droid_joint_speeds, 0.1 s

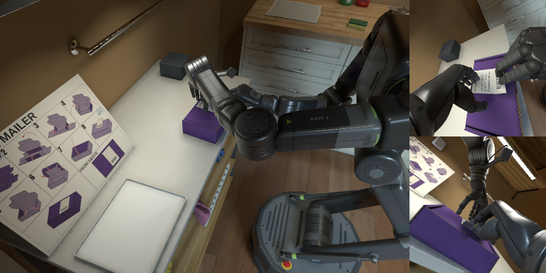R joints 11 10 -48 110 119 53 -116, 487 -18 911, 80 -1 -60, 60 6 80, 0, tips 15 41 124, 23 53 125, 5 51 124, -11 43 56, -22 42 51. L joints 76 18 -77 67 89 -61 -22, 558 3 909, -8 2 -100, -39 92 5, 59, tips 15 -10 124, 21 -83 125, 4 -83 125, -12 -84 122, -27 -86 109. Torso joints 309. Base. Camera 290 770 1539, 23 -67 -70, -94 -35 2

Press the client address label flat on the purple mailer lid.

[0.01, 0.00, 0.00, 0.02, 0.02, 0.01, -0.03, 1.00, 0.000, 0.000, 0.000, 0.000, 0.000, 0.000, 0.000, 0.000, 0.000, 0.000, 0.000, 0.000, 0.000, 0.000, 0.000, 0.05, -0.01, -0.17, -0.07, 0.13, 0.13, -0.06, 0.39, 0.000, 0.000, 0.000, 0.000, 0.000, 0.000, 0.000, 0.000, 0.000, 0.000, 0.000, 0.000, 0.000, 0.000, 0.000, -0.010, 0.000, 0.000, 0.00]
